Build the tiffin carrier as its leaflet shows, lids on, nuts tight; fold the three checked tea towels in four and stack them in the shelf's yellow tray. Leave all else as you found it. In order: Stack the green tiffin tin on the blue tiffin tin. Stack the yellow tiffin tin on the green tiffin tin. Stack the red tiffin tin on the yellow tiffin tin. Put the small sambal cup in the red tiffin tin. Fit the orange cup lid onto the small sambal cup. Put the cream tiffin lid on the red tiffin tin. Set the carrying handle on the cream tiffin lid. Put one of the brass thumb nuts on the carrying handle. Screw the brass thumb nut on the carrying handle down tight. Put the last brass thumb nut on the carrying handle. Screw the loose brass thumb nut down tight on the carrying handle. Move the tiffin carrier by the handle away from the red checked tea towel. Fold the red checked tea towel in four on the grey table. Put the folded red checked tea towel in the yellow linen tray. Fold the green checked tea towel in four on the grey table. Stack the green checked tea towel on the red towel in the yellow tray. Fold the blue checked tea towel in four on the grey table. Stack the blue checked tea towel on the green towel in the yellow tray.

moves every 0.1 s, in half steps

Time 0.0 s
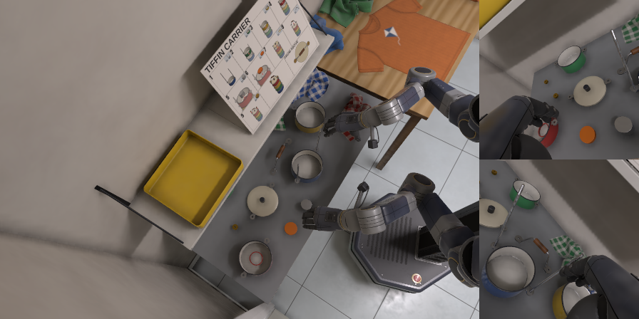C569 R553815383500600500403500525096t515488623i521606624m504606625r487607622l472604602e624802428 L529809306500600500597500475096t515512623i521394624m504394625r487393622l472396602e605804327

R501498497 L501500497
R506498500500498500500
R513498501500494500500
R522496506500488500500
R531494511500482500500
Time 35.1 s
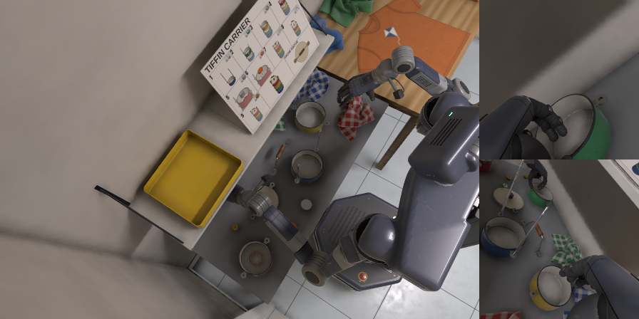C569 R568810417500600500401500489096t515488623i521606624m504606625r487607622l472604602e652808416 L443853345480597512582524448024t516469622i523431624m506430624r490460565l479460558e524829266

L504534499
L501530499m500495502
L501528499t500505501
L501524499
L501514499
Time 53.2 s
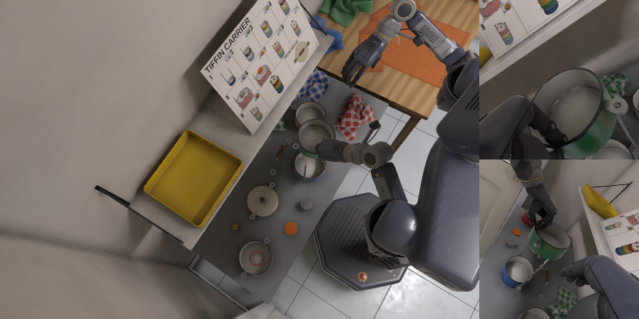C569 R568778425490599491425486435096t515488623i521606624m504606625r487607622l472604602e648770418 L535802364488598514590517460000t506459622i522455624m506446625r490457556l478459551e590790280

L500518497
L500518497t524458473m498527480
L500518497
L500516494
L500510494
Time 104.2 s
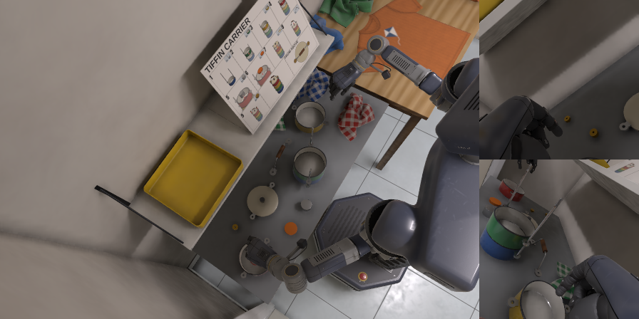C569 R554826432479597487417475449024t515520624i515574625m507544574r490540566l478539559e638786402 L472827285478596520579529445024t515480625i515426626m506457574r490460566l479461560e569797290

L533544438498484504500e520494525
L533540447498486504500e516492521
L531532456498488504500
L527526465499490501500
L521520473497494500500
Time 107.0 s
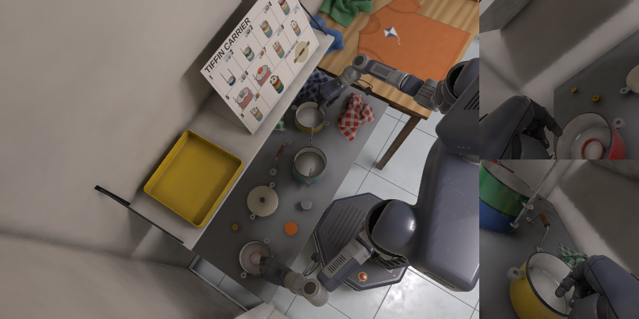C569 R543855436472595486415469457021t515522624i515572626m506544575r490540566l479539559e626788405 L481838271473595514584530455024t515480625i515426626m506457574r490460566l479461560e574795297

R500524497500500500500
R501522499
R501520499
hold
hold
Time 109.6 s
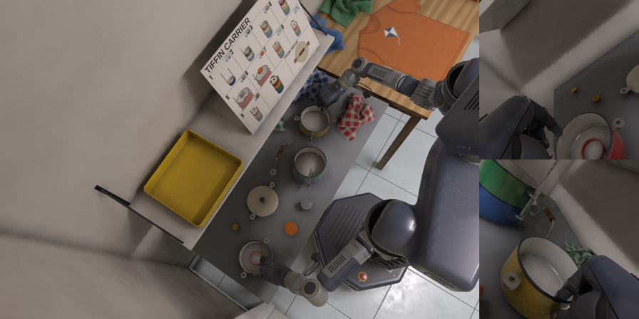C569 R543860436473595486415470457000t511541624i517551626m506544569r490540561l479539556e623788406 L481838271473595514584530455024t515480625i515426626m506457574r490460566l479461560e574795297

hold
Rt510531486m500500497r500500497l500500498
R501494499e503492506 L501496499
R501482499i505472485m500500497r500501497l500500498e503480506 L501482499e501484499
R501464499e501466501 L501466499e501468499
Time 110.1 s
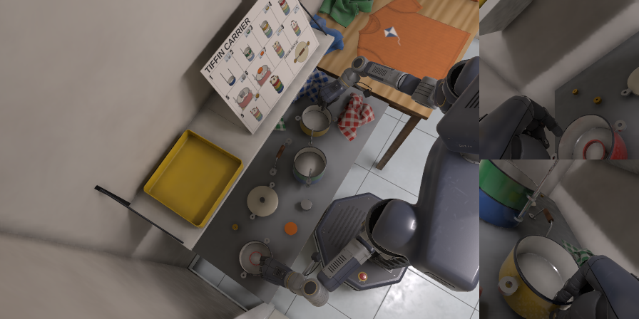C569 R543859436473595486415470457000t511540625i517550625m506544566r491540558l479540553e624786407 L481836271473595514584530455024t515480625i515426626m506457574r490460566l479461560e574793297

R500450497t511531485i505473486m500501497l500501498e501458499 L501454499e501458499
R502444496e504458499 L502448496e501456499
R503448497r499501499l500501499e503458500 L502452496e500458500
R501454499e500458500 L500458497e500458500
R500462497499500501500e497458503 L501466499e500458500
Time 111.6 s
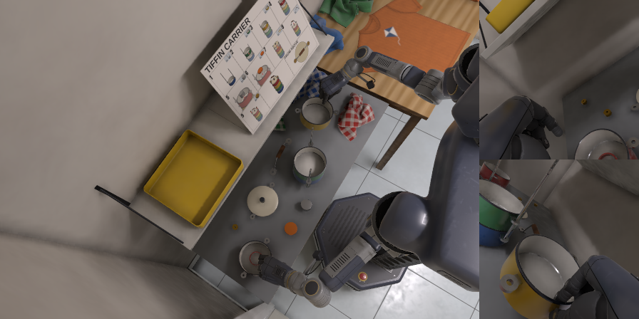C569 R543843436472595486415469457000t512540625i517551625m506545563r490543556l478542551e621771404 L481820271473595514584530455024t515480625i515426626m506457574r490460566l479461560e574777297

Re478512479
Re478510482
Re478508482
Re477508483
Re477506483
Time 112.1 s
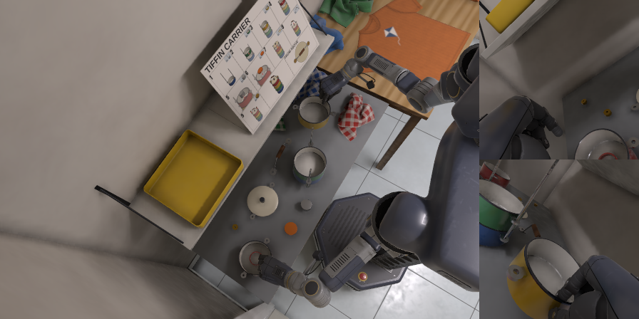C569 R543843436472595486415469457000t514540624i517552626m506545563r490543556l478542551e615774398 L481820271473595514584530455024t515480625i515426626m506457574r490460566l479461560e574777297

Re477506486
Re477504486
Re477502489
Re477502489
Re477502489
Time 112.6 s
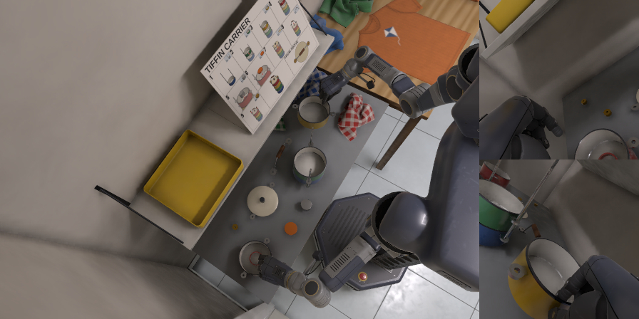C569 R543843436473595486415469457000t514540625i517552626m506545563r490543556l478542551e609776395 L481820271473595514584530455024t515480625i515426626m506457574r490460566l479461560e574777297

Re475500490
Re474498491
Rt513532484e475498493
Re475498493
Re475498493
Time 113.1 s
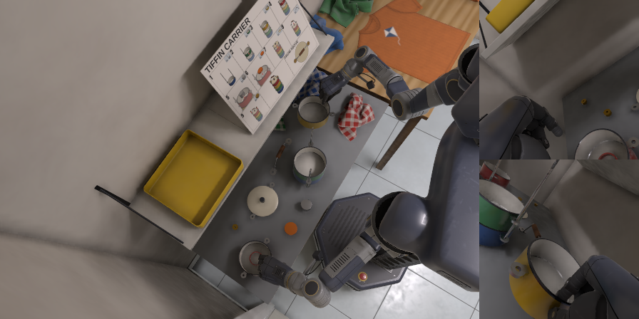C569 R543843436473595486415469457000t515540625i517552626m506545563r490543556l478542551e602776392 L481820271473595514584530455024t515480625i515426626m506457574r490460566l479461560e574777297

Re473496494
R503492497500502500500
R510486493500504497500
R521478487500508497500
R529466485500512494500
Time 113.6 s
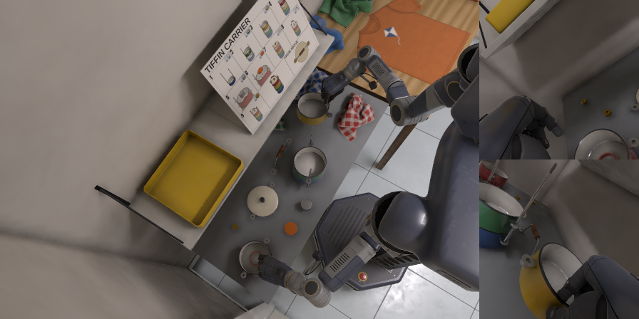C569 R546839435474596488413472461000t517540625i517552626m506545563r490543556l478542551e601777387 L481820271473595514584530455024t515480625i515426626m506457574r490460566l479461560e574777297

R535456479500516494500
R537444475500520494500
R534432475500524494500
R524420476500526494500
R517414477500526497500t504531485i506472487
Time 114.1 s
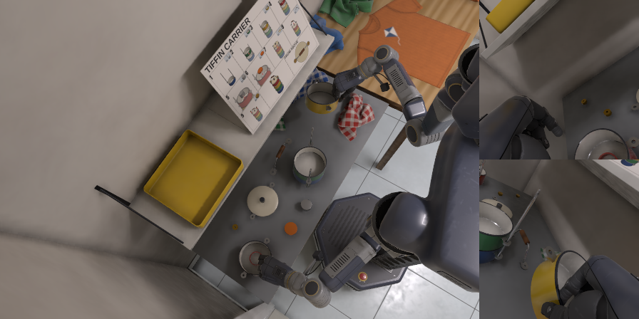C569 R554822428479598493405478480000t528544624i517550625m506545563r490543556l478542551e612781370 L481820271473595514584530455024t515480625i515426626m506457574r490460566l479461560e574777297

R510412478500526500500t499529486
R507410478500528503500t491523489
R506410476500528503500t480491505i499506502m500499503r500499503l501499502
R507416472500528500500t480485507m500499505r500498504l501498503
R503428465500528500500m500499507r500498506l501498505
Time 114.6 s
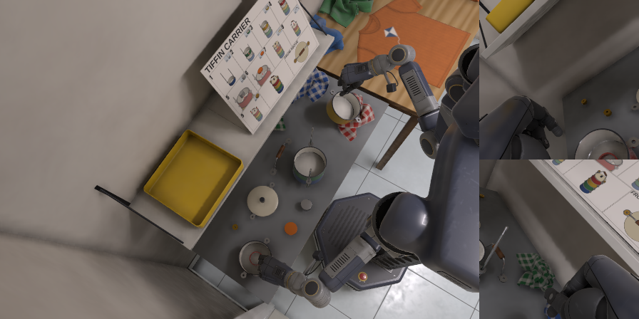C569 R556798422478598499403478506000t530555620i518545624m506544566r490542559l479541553e621780360 L481820271473595514584530455024t515480625i515426626m506457574r490460566l479461560e574777296

R498442456500530500500m500500506r500498506l500498505
R491456449500530500500t485490504m500500505r500499505l500499504
R488472441500530500500t487498501i500498499
R485486435500528500500t487497502i500499500m500500501r500500501e574470463
R482492432499528501500t488502499i501494497r500500499e571468468
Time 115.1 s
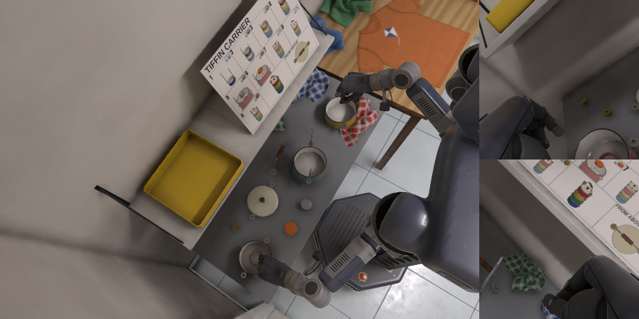C569 R552790407479598506408478532000t528552622i517546624m506544572r490540564l478539558e637775348 L481820271473595514584530455024t515480625i515426626m506457574r490460566l479461560e574777296

R481496431500528503500t490513494i504483492m500500497r500500497l501501497e558470472
R481500431501528501500t489504498i501492497
R481500431500528500500t488495502i499502501m500500497r500500497
R481500431500528500500t488490504i498506501m500500497r500500497l500500498
R480500430500528500500t488491504i498506500m500500499r500501500l499500500
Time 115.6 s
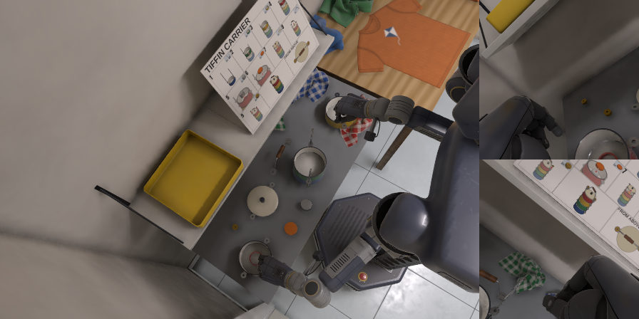C569 R547790388481598511420478555000t528549622i517547624m506544568r490540560l479540554e648768342 L481820271473595514584530455024t515480625i515426626m506457574r490460566l479461560e574777296

R480500430500528500500i498505500m500500502r500500502l500499502
R480500432500528500500t489493502i497505500m500500504r500500504l500499504
R480498432500528500500t490493502m500500505r500500504e474506486
R481498434501528501500l500500502e467506484
R482500438501526501500i496505501r500500502
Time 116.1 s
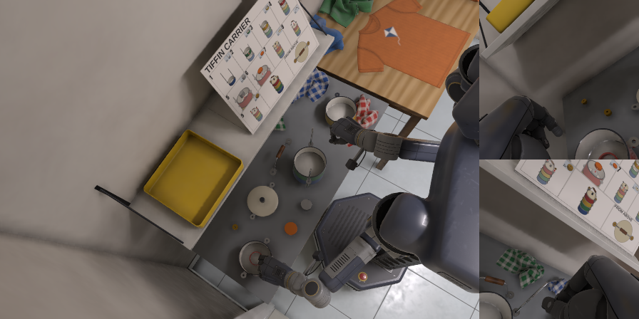C569 R541790369484597516437477575000t528548623i517547624m506543573r490541565l478539558e642768337 L481820271473595514584530455024t515480625i515426626m506457574r490460566l479461560e574777296

R484500447500520500500t491493502m500500501l501500501e467500476
R488502460499516501500i496506501e476490468
R494508476t491492502e490492477
R499512490500504500500i495506501
Rt492492501
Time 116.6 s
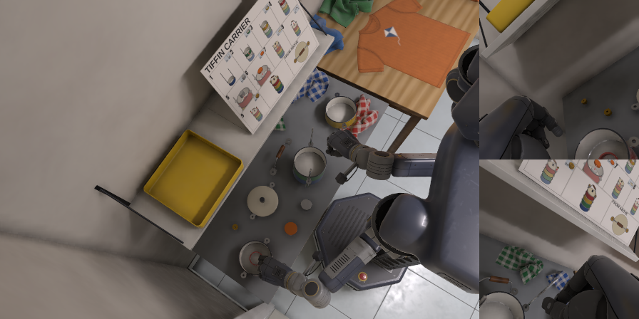C569 R538792362486597518446477581000t528548622i517548624m506543574r490540566l479539559e637768332 L481820270473595514584530455024t515480625i515426626m506457574r490460566l479461560e574777296

hold
Rt493493501i495505501
Rt493496501i495503500m500500499r500500499l500500499
Rm500500497r500500497l500500498
Rt494496501i494504500
Rm500500497r500500497l500500498
R503500503t494496501i494505501m500500497l500501498
Rr499501498
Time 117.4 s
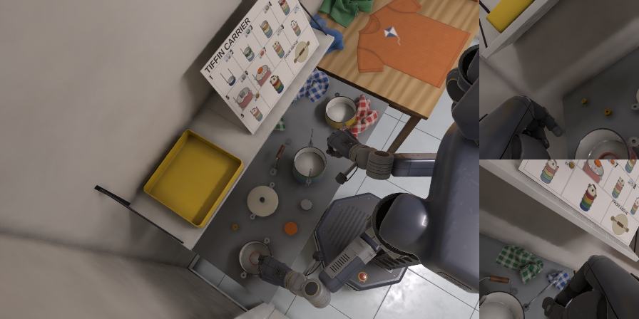C569 R538792362486597518446477581000t528547620i517546624m506544570r491540562l479539556e637768332 L481820270473595514584530455024t515480625i515426626m506457574r490460566l479461560e574777296

Rl500501499
hold
Rt499495502
R508500509500496500500t499490503i494509502m500500501r500500501
R514502522500490500500t497481503i492518503m500500503r500500502l500500502
R523504538499484501500t496477502i492522502m500500505
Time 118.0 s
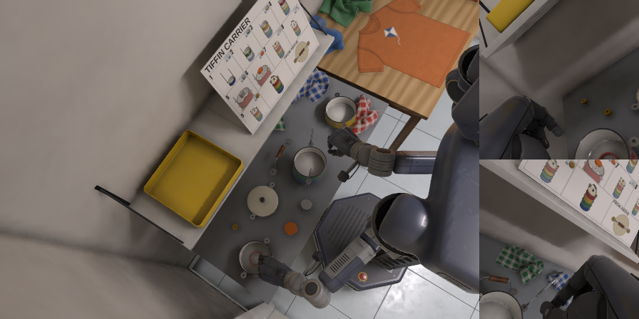C569 R539792364485597518443477579000t527538622i516556627m506543570r490541562l478540556e639768334 L481820270473595514584530455024t515480625i515426626m506457574r490460566l479461560e574777296

R533504551500480500500t492493501i495507500m500500505r500500502
R541506563500474500500t493493501i496508499r500500502l500500502
R544508570500470500500t494496500i497509499r500500502
R546506575501470499500t497496500i498511499
R546506575501470499500t498504500i499502498r500499501l501499501
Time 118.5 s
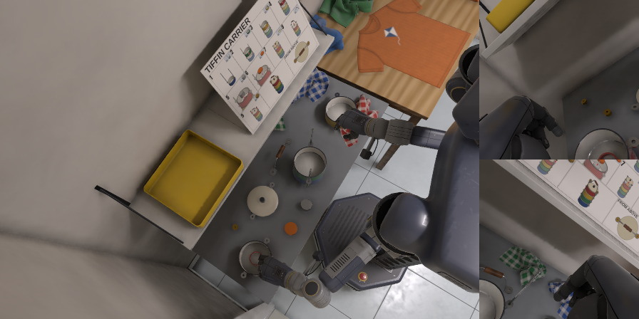C569 R550794381482597513425478562018t519523623i514570629m506543575r490541565l478540559e654763340 L481820271473595514584531455024t515480625i515426626m506457574r490460566l479461560e574777296

R543508572501472499500t498500500i499504498r500499501
R540510569500474500500i499501498
R539514567500474500500
R539522567500474500500t499499500
R539532567500474500500t499500501
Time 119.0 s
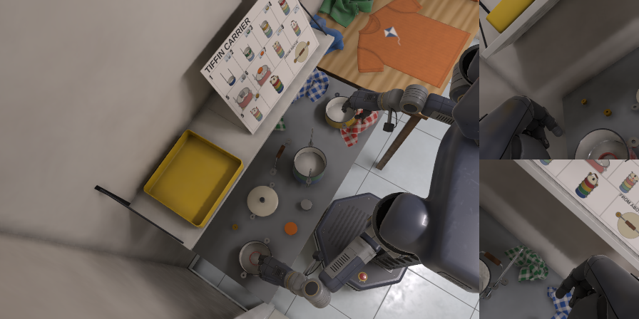C569 R560798399479597508411478540018t517524624i514571626m507544575r490540566l479539559e665760353 L481820271473595514584531455024t515480625i515426626m506457574r490460566l479461560e574777296

R538544566500474500500i499500500
R533554564500474500500
R528564558499476501500
R526570552497478500500t499501500i499499500
R523574549497480500500
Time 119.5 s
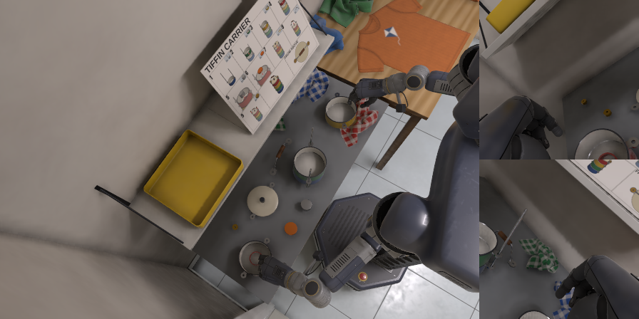C569 R569813416478598501404478518018t516524624i514571626m507544575r490540566l479539559e674752381 L481820271473595514584531455024t515480625i515426626m506457574r490460566l479461560e574777296

R520576546499480501500
R520578544499480501500
R520576541497480500500
R519574539497480500500 L500500497
R519574536500482500500
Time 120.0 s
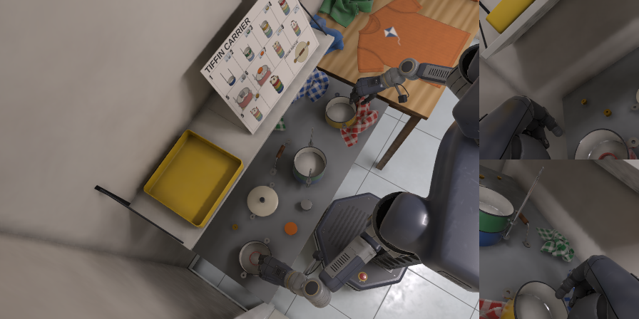C569 R575835428478597494402478500017t515525624i514570626m507543575r490540566l479539559e665758391 L481820271473595514584530455024t515480625i515426626m506457574r490460566l479461560e574777296

R514568528500486500500
R510558518500492500500
R508546509500496500500
R504536502
R501530499
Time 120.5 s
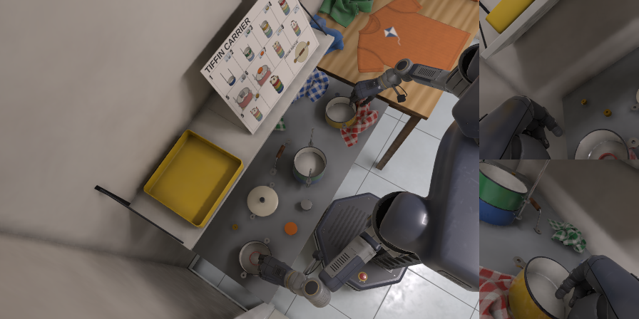C569 R577850433478597492403478493017t515525624i514570626m507543575r490540566l479539559e654765393 L481820271473595514584530455024t515480625i515426626m506457574r490460566l479461560e574777296

R501526499501500499500e485506508
R501524499
R501524499
R501524499
R500522497
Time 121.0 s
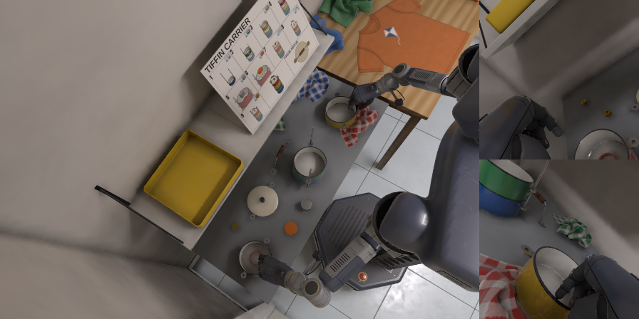C569 R577857433479597492403478493017t515525624i514570626m507543575r490540566l479539559e650768394 L481820271473595514584530455024t515480625i515426626m506457574r490460566l479461560e574777296

R500512497
hold
hold
hold
hold
Rt500505500i500493500
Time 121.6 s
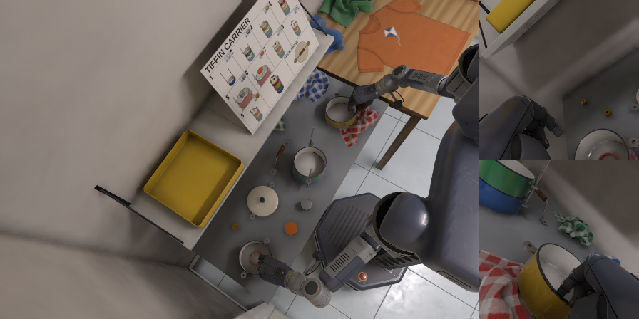C569 R577859433479597492403478493017t515525624i514570626m507543575r490540566l479539559e648768394 L481820271473595514584530455024t515480625i515426626m506457574r490460566l479461560e574777296

hold
Rt500505500i500493500
Rt500504500i500493500
Rt500504500i500493500
Rt500504500i500493500
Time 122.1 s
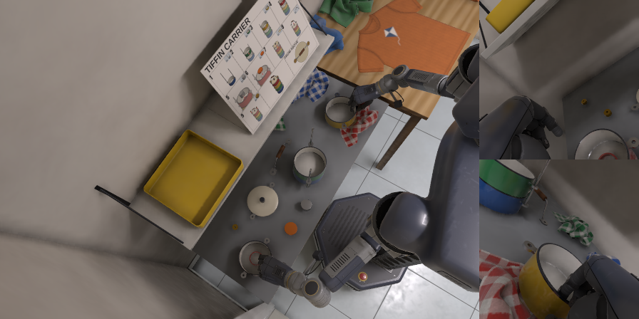C569 R577859433479597492403478493004t515532624i516559627m507543575r490540566l479539559e648768394 L481820271473595514584530455024t515480625i515426626m506457574r490460566l479461560e574777296

Rt500505500i500492499
Rt500505500
Rt500505500i500495499
Rt500503499i500495499
Rt500509497i501489496m500500498r500500498l500500499
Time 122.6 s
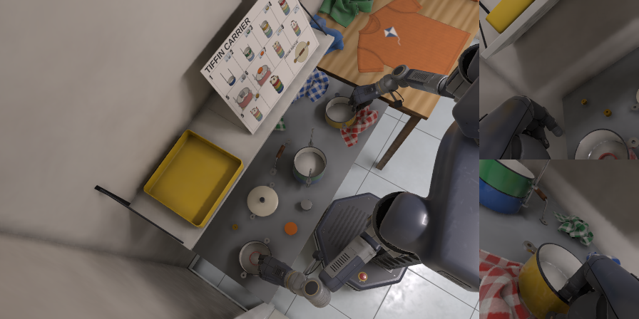C569 R577859433479597492403478493000t515535625i516553626m507543575r490540566l479539559e648768394 L481820271473595514584530455024t515480625i515426626m506457574r490460566l479461560e574777296

Rt501515494i503482493m500500497r500500497l501500497
Rt501518493i503483493m500500497
Rt501518493m500500497r500500497l501501497
Ri501484493m500500497r500500497l501500498
Rt502517494m500500497l500500498
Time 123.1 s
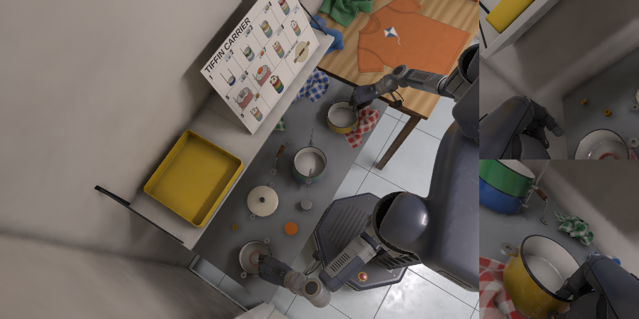C569 R577859433479597492403478493000t515537624i519550625m507544570r490540562l479540556e648768394 L481820271473595514584530455024t515480625i515426626m506457574r490460566l479461560e574777296

Rm500500497r500500497l500500498
hold
Rt504517494m500500497r500501497l500501498
R500496497
Rm500500497r500501498l500501498
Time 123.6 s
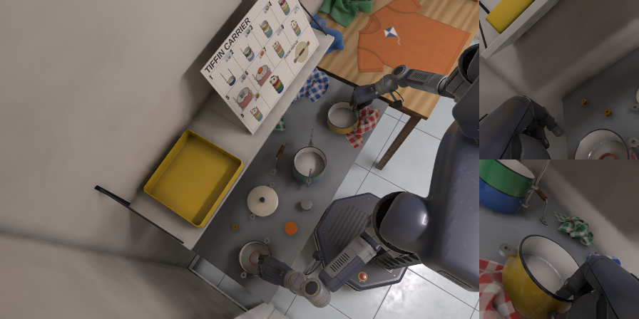C569 R577858433479597492403478493000t514537624i519550625m507544566r490541558l478541553e649768394 L481820271473595514584530455024t515480625i515426626m506457574r490460566l479461560e574777296

hold
hold
Rt505517493m500501498r500501499l500501499
hold
hold
Rt506517494m500501500r499502499
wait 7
Rt507518493
hold
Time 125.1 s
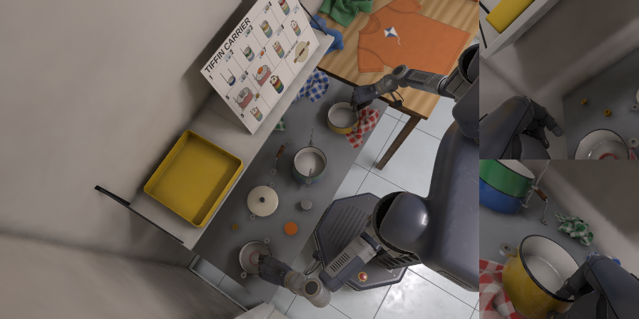C569 R577858433479597492403478492000t515537624i519550625m507545563r490543556l478542551e649768394 L481820271473595514584530455024t515480625i515426626m506457574r490460566l479461560e574777296

hold
hold
hold
hold
hold
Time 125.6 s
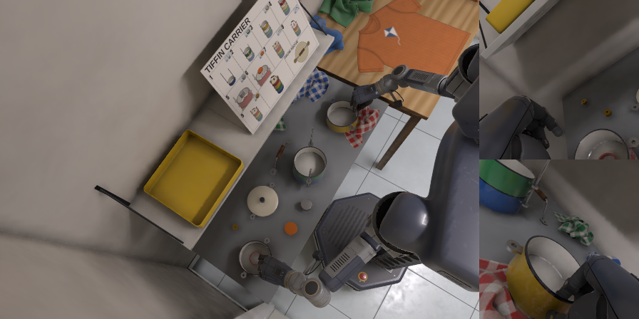C569 R577859433479597492403478493000t516537624i519550625m507545563r490543556l478542551e649768394 L481820271473595514584530455024t515480625i515426626m506457574r490460566l479461560e574777296

hold
hold
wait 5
Rt507518494i501485494
hold
hold
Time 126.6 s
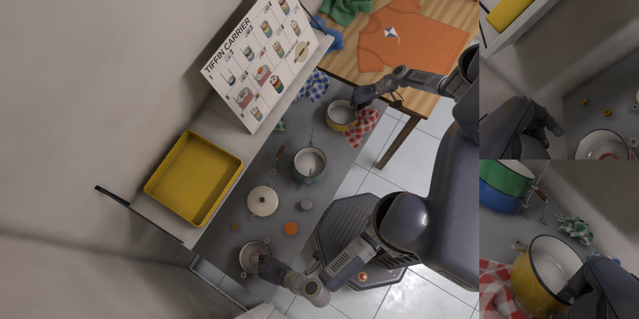C569 R577859433479597492403478492000t517536625i517549625m507545563r490543556l478542551e649768394 L481820271473595514584530455024t515480625i515426626m506457574r490460566l479461560e574777296

Rt507518493i502487495
hold
Rt503519492i502488495
hold
Rt499518493
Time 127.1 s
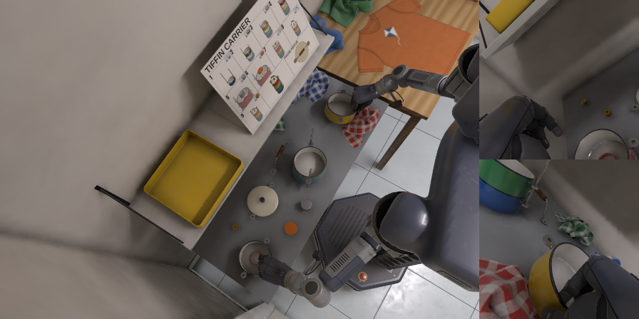C569 R577859433479597492403478493000t522537624i517549625m507545563r490543556l478542551e649768394 L481820271473595514584530455024t515480625i515426626m506457574r490460566l479461560e574777296

hold
Rt498517493i503486494
hold
hold
Rt496517494i497482492
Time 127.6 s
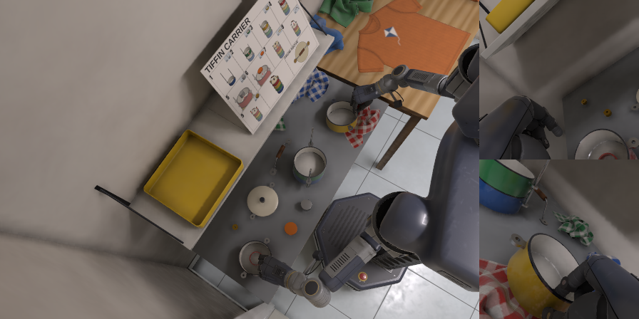C569 R577859433479597492403478493000t521538624i525550626m507545563r490543556l478542551e649768394 L481820271473595514584530455024t515480625i515426626m506457574r490460566l479461560e574777296

R502498496
hold
Rt507517494i501484493
Ri501485494
Ri503486494
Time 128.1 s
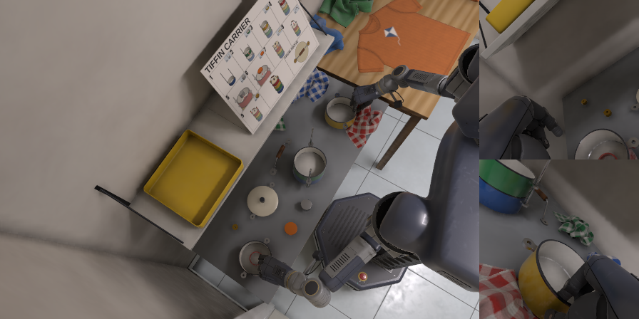C569 R577859433479597492403479493000t520537624i521550626m507545563r490543556l478542551e649768394 L481820271473595514584530455024t515480625i515426626m506457574r490460566l479461560e574777296

hold
Rt499518493i496482492
hold
Rt504518493i497485493
Rt508519493i500488495
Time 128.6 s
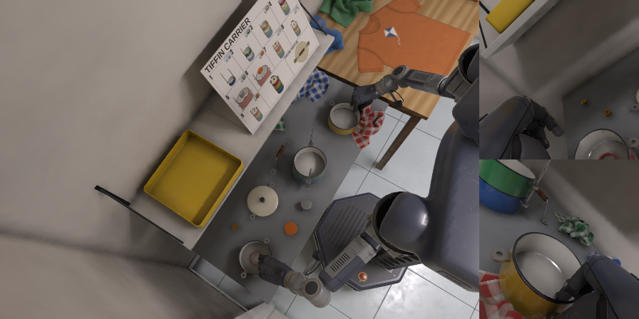C569 R577859433479597492403478492000t516536624i519549625m507545563r490543556l478542551e649768394 L481820271473595514584530455024t515480625i515426626m506457574r490460566l479461560e574777296

hold
hold
hold
hold
hold
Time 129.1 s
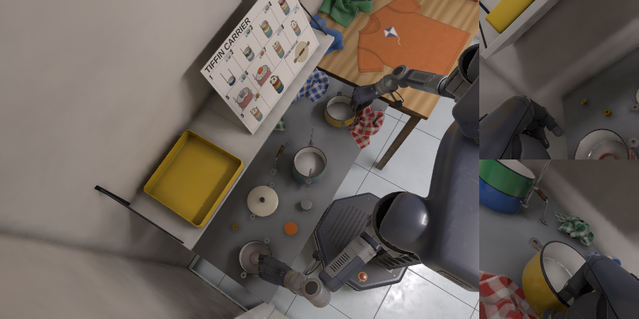C569 R577859433479597492403478493000t520536624i517550625m507545563r490543556l478542551e649768394 L481820271473595514584530455024t515480625i515426626m506457574r490460566l479461560e574777296

hold
Rt501519493i502487495
hold
hold
hold
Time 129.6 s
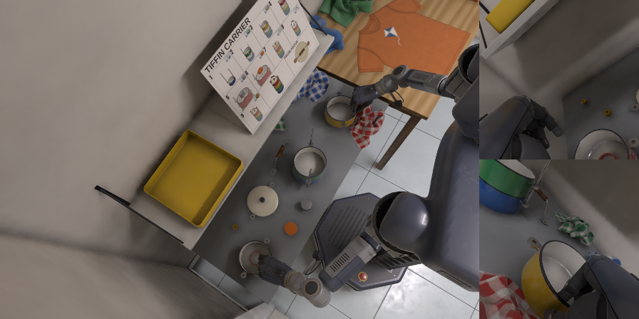C569 R577859433479597492403479493000t520537624i517550625m507545563r490543556l478542551e649768394 L481820271473595514584530455024t515480625i515426626m506457574r490460566l479461560e574777296

hold
Rt500518493
hold
hold
hold
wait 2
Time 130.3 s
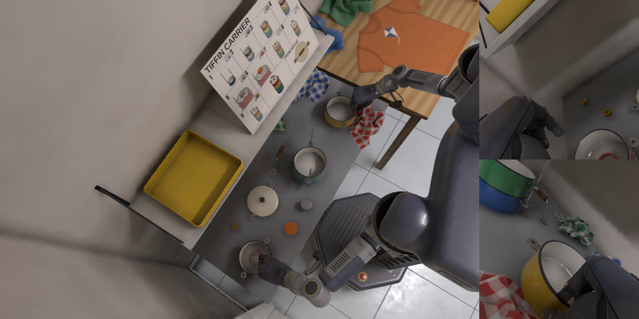C569 R577859433479597492403479493000t519537624i517550625m507545563r490543556l478542551e649768394 L481820271473595514584530455024t515480625i515426626m506457574r490460566l479461560e574777296

hold
hold
hold
Rt499518493
hold
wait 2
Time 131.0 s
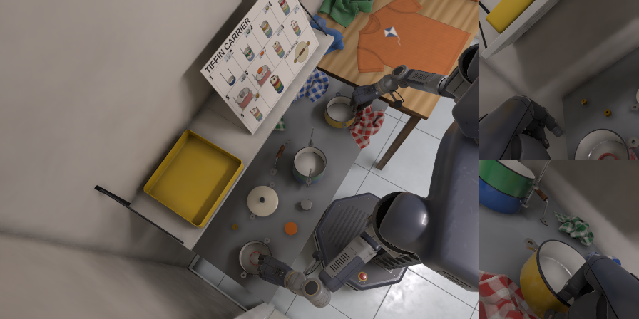C569 R577859433479597492403479493000t518537624i517550625m507545563r490543556l478542551e649768394 L481820271473595514584530455024t515480625i515426626m506457574r490460566l479461560e574777296

hold
hold
hold
hold
hold
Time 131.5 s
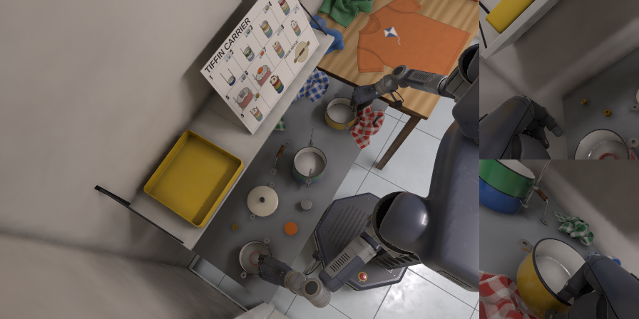C569 R577859433479597492403479493000t517537624i517550625m507545563r490543556l478542551e649768394 L481820271473595514584530455024t515480625i515426626m506457574r490460566l479461560e574777296

hold
hold
hold
hold
hold
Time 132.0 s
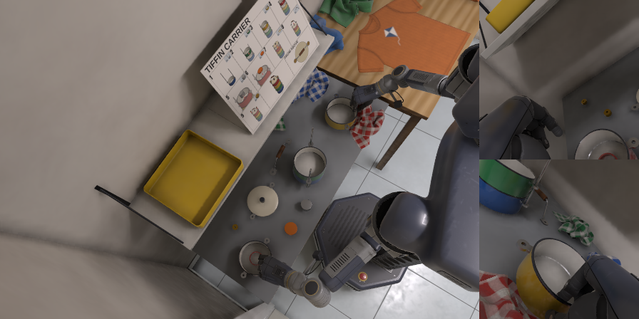C569 R577859433479597492403479493000t517537624i517550625m507545563r490543556l478542551e649768394 L481820271473595514584530455024t515480625i515426626m506457574r490460566l479461560e574777296

R501492499
R501486499
R501482499
R500482497t500518493
R500480497
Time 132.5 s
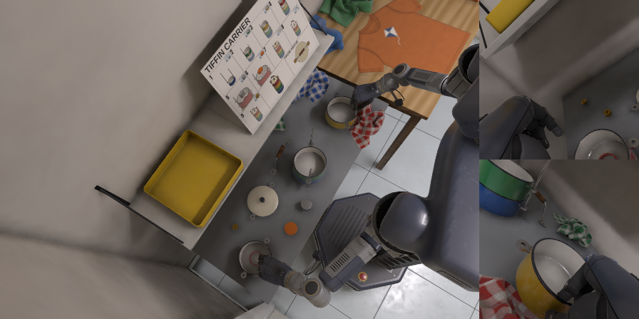C569 R577856433479597492403479493000t517537624i517550625m507545563r490543556l478542551e651767393 L481820271473595514584530455024t515480625i515426626m506457574r490460566l479461560e574777296

R501482499
R501482499
R501482499
R500484497
R500486497
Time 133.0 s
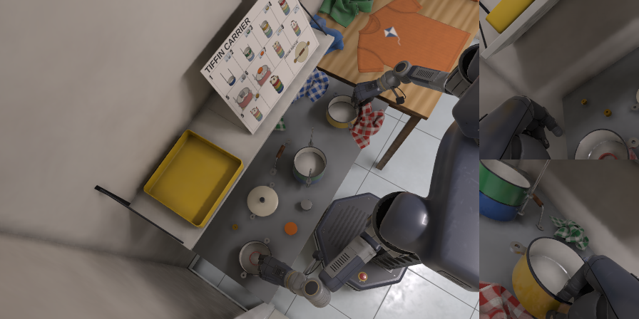C569 R577851433479597492403479493000t516537624i517550625m507545563r490543556l478542551e653766393 L481820271473595514584530455024t515480625i515426626m506457574r490460566l479461560e574777296

R501490499
R501494499
hold
hold
hold
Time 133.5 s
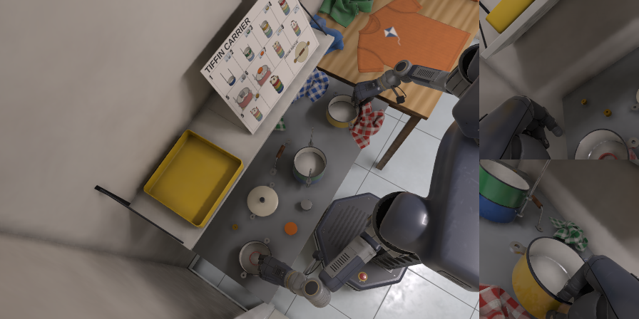C569 R577850433479597492403479493000t516537624i517550625m507545563r490543556l478542551e654765393 L481820271473595514584530455024t515480625i515426626m506457574r490460566l479461560e574777296

hold
hold
hold
hold
hold
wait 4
